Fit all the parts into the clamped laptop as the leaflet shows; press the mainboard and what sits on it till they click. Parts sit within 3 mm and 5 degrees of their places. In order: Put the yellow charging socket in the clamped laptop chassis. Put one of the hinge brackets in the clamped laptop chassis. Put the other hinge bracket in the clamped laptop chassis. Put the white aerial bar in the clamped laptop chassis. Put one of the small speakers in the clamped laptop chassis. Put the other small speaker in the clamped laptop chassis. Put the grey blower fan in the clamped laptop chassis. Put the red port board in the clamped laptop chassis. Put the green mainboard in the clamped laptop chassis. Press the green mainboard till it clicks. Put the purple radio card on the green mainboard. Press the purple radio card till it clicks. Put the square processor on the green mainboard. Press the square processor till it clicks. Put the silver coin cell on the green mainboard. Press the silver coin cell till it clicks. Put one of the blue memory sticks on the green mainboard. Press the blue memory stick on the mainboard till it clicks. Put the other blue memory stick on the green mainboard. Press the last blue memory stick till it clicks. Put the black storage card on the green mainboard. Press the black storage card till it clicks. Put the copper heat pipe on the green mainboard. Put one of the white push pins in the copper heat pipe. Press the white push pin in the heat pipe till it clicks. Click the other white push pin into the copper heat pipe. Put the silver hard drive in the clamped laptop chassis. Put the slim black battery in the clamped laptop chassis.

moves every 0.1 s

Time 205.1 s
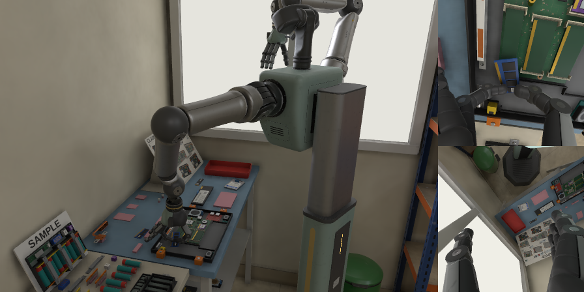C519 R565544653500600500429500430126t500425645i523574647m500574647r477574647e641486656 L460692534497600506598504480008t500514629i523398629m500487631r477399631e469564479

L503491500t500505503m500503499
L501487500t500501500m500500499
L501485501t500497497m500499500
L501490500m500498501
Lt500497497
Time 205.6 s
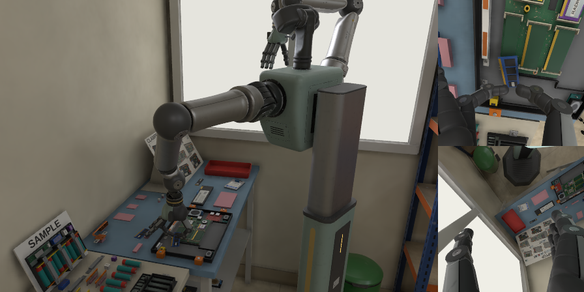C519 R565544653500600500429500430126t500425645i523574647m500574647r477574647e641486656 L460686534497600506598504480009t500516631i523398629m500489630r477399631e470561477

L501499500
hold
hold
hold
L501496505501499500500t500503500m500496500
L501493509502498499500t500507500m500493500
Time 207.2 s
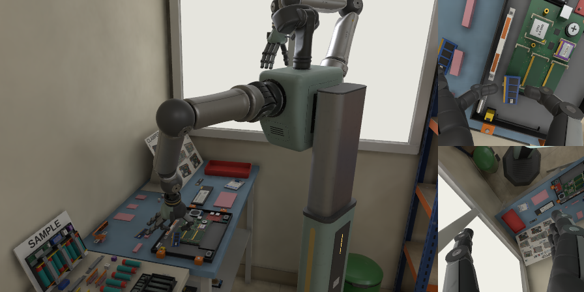C519 R565544653500600500429500430126t500425645i523574647m500574647r477574647e641486656 L459685543499596527600501499039t500529629i523398629m500473631r477399631e473558475

hold
hold
L501509500
L502518500499500499500
L502516500
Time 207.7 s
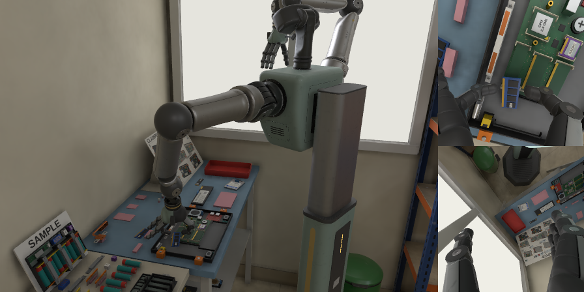C519 R565544653500600500429500430126t500425645i523574647m500574647r477574647e641486656 L460690543501597526600500499039t500529629i523398629m500473631r477399631e471561477

L501508500
hold
L502500499
hold
hold
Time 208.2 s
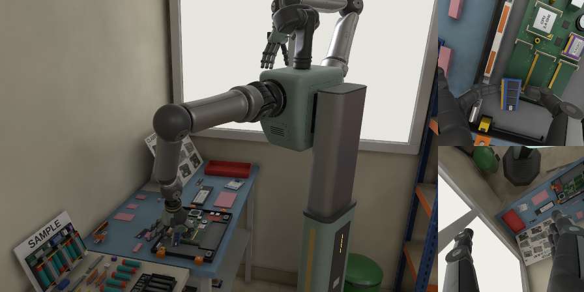C519 R566544653500600500429500430126t500425645i523574647m500574647r477574647e641486656 L460691542500597526600500499039t500529629i523398629m500473631r477399631e470562477

Lt500496500m500502500r500498498
Lt500492500m500505500
Lt500493500m500505500
Lt500496500m500505500
Lt500503500m500505500
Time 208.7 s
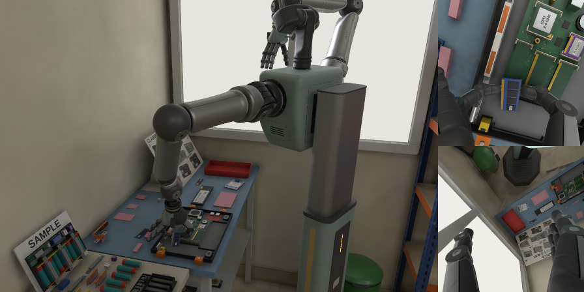C519 R565544653500600500429500430126t500425645i523574647m500574647r477574647e641486656 L460691542500597526600500499028t500524630i523398629m500477631r477400631e470562477

Lt500502499m500502499
Lt500500498i500502502m500505497r500499499
Lt500497498i500506505m500507496r500503502
Lt500496498m500508496r500506505
Lt500495498i500506505m500509496r500506505
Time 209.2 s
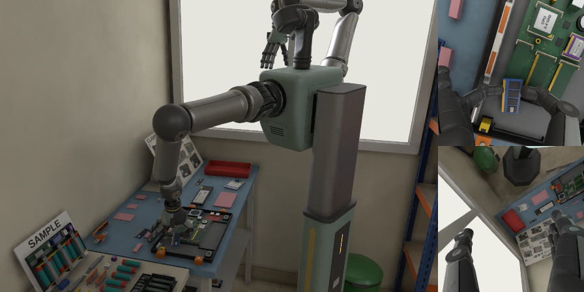C519 R565544653500600500429500430126t500425645i523574647m500574647r477574647e641486656 L460691542501597526600500499024t500524628i523403634m500482629r477406636e470562478

Lt500495499i500506505m500507498r500504503
Li500507505r500504503
Li500506504
L500497500t500494497m500508497
L501494500i500505503r500502501
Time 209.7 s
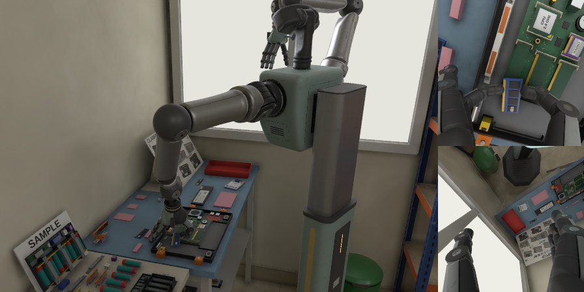C519 R565544653500600500429500430126t500425645i523574647m500574647r477574647e641486656 L460691542500597526600500499023t500523629i523411640m500482630r477410639e470562477

L501491500
L501488500t500494498i500505503
L502484500i500504502r500503502
L502483500e509492491
L501488500
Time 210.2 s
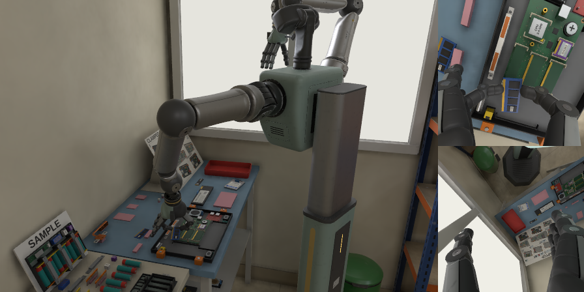C519 R565544653500600500429500430126t500425645i523574647m500574647r477574647e641486656 L460684542500597526600500499023t500523629i523417643m500482630r477414642e473558475

Li500503501m500509496r500501500
hold
hold
Li500494497r500495497
L501499500i500494497r500494497
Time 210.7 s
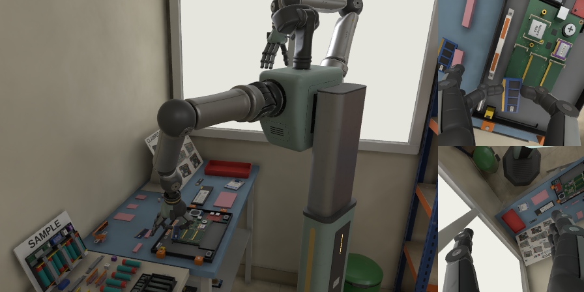C519 R565544653500600500429500430126t500425645i523574647m500574647r477574647e641486656 L460683542501597526600500499023t500523629i523417643m500482630r477412640e474558474

Li500494497r500494497
Li500494497r500496497
Li500494497
Li500495496
Li500498498r500498498
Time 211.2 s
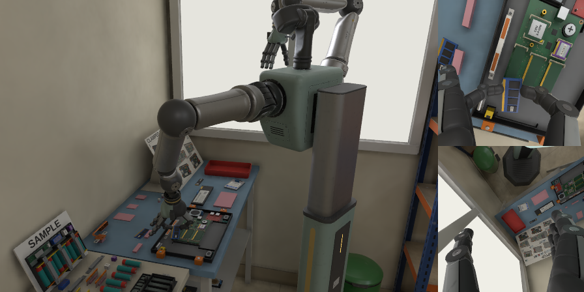C519 R565544653500600500429500430126t500425645i523574647m500574647r477574647e641486656 L460683542500597526600500499023t500523629i523409638m500482630r477411640e474558474

hold
hold
L510500503499501501500
L521502506498504502500
L530505509495509503500
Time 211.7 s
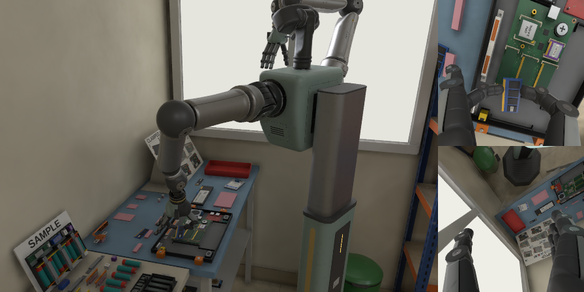C519 R565544653500600500429500430126t500425645i523574647m500574647r477574647e641486656 L464684544500597524600501496023t500523629i523412641m500482630r477413641e473559475

L534507510492513504500
L534508510491514504500
L531508509492513503500
L523508507494508502500
L516508505496505501500
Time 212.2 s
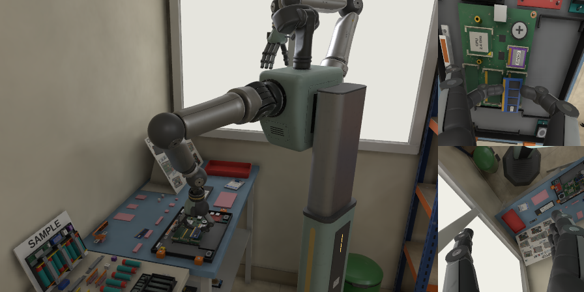C519 R565544653500600500429500430126t500425645i523574647m500574647r477574647e641486656 L480689549498599510596504474023t500523629i523412641m500482630r477413641e465569483

L508505502
L504501500
hold
hold
L500501500
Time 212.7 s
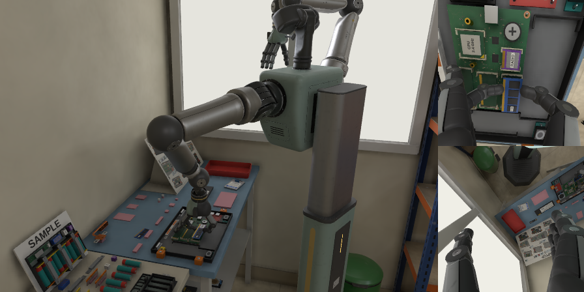C519 R565544653500600500429500430126t500425645i523574647m500574647r477574647e641486656 L481690549498600509596504473023t500523629i523412641m500482630r477413641e464571485

L500504500500500499500
L501504499i500498499r500498499
L501503499i500498499r500498499
Li500498499r500498499
Li500498499r500498499
